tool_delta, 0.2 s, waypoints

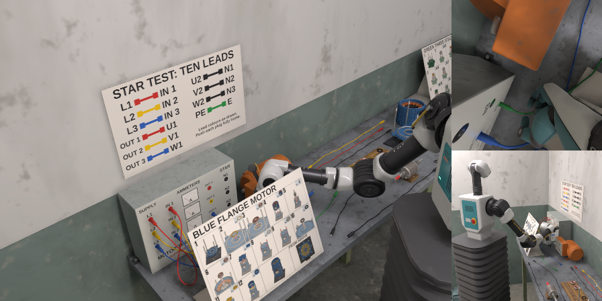R -49 950 1058, -82 51 -28, 42 85 32, 10, tips 17 29 106, 17 65 108, 6 43 74, -10 41 66, -21 39 60. Base. Camera 1004, -5 52 85, 100 9 0

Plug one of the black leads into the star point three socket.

R502496496500500500501t500500500i500500500m500500500r500500500l500500500 B500500500
